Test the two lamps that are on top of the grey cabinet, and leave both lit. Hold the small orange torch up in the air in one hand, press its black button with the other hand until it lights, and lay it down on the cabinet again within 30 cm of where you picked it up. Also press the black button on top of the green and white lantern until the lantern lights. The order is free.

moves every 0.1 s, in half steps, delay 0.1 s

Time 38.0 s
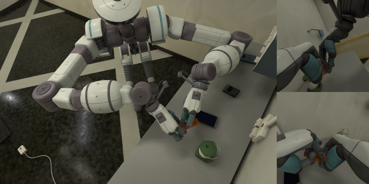C556 R519679316550586507522495403024t522536653i529580654m506580654e369641348 L522674318471583452520554581000t530446600i526440654m508446593e621680443

hold
Li500502499
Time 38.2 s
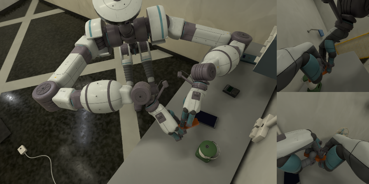C556 R519679316550586507522495403024t522536653i529580654m506580654e369641349 L522674318471583452520554581000t530446600i526440654m508446593e621681442

Li500503499
R492504493499498502500 L499492497
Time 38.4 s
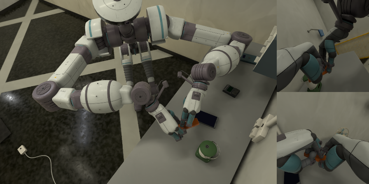C556 R519679316550586507522495403024t522536653i529580654m506580654e369641349 L522674318471583452520554581000t530446600i526440654m508446593e621681442

R484510481499494504500 L500480494
R473520466498488506500 L507470483501494498500
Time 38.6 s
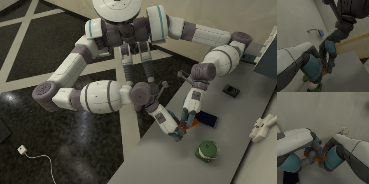C556 R518680315550587507523495403024t522536653i529580654m506580654e369641349 L522673317471583452520554582000t530446600i526441653m508446593e621681442

R464530456494482509500 L517464474501490496500i500499500
R456538448493478512500 L532470463501484496500
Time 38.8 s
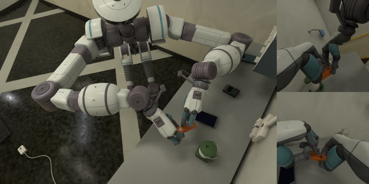C556 R515682312547588509528495404024t522536653i529580654m506580654e367641349 L523670315472583452518554582000t530446600i526442653m508446593e620680440

R454542443493474512500 L545478455500480496500i500499500
R454546443493472512500 L551490453500478496500i500501500
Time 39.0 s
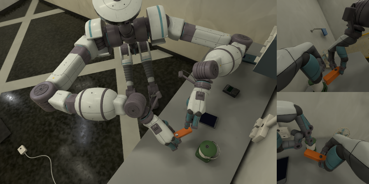C556 R509688305541591511539493408024t522536653i529580654m506580654e363643350 L528667310478584450513553584000t530446600i526441653m508446593e619680435

R454550443492472514500e483510506 L553498452500478494500
R455556446490474513500 L553510452500478494500i500501500
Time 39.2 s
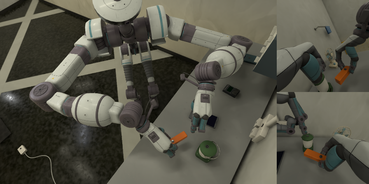C556 R505692301537592512546493412024t522536653i529580654m506580654e361645351 L532666306481584449509553584000t530446600i526441653m508446593e618681434

R458560447490476513500 L554518457498480493500i500499500
R467562459494478510500 L541530467500484496500
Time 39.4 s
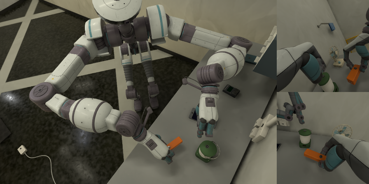C556 R500698295531594512555493417024t522536653i529580654m506580654e360645351 L538667302487585448504552585000t530446600i526440654m508446593e617681432

R479552472494484509500 L529532475499488497500
R487540484496490505500 L517530485499492497500
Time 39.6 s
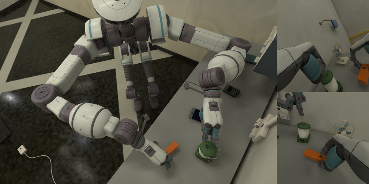C556 R497704291526596512561494421024t522536653i529580654m506580654e360649351 L542670298490585448500552585000t530446600i526441653m508446593e617682431

R494528493497494503500 L509520495
R498516499499496502500 L502512501
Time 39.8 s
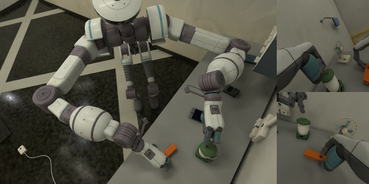C556 R496708289524596512564493423024t522536653i529580654m506580654e360651351 L544673297492585447498553585000t530446600i526441653m508446593e616684431

R500510500499498502500t503530489i500480493m500490496 L500508500
Rt501513497i500492498m500496499
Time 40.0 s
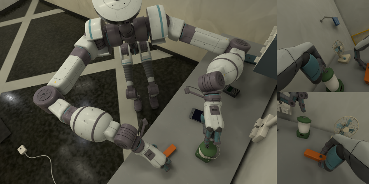C556 R496709289524596512565494424024t522536653i529580654m506580654e360652351 L544674297493585447498553585000t530446600i526441653m508446593e616684432

R500504500t500499500i499500500m501500500
Ri500501500m500501500
